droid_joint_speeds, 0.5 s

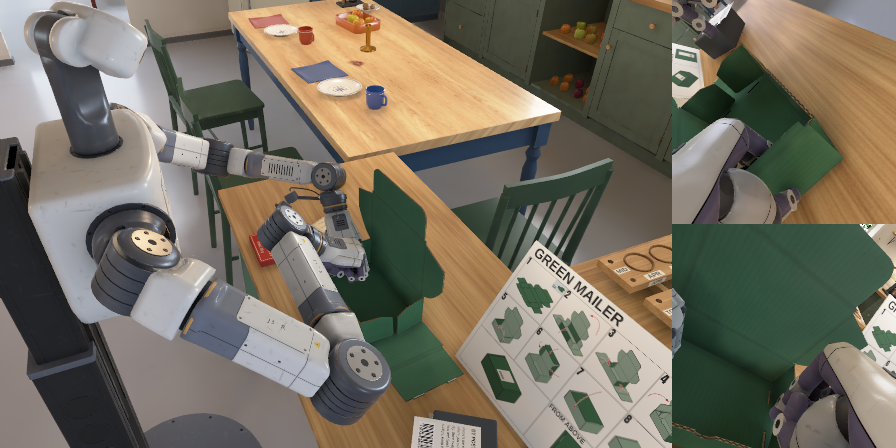R joints 56 33 -79 132 15 -104 87, 456 -77 922, 18 -1 -98, 98 -9 18, 0, tips 22 45 81, 17 47 124, 6 44 75, -10 40 67, -23 39 60. L joints 44 35 -57 92 83 -69 -55, 493 91 809, 0 0 -100, 8 100 0, 2, tips 16 -40 122, 19 -59 126, 3 -57 125, -12 -57 120, -27 -58 108. Torso joints 699. Base. Camera 123 -854 1700, 29 74 -60, 93 -38 -2

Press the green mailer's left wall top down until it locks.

[0.01, -0.04, -0.09, 0.01, -0.13, 0.03, 0.03, 1.00, 0.000, 0.000, 0.000, 0.000, 0.000, 0.000, 0.000, 0.000, 0.000, 0.000, 0.000, 0.000, 0.000, 0.000, 0.000, 0.00, 0.00, 0.00, 0.00, 0.00, 0.00, 0.00, 1.00, -0.002, 0.000, 0.000, 0.000, 0.000, 0.000, 0.002, -0.001, 0.002, 0.000, 0.002, 0.000, 0.000, 0.000, 0.000, -0.001, 0.000, 0.000, 0.000]
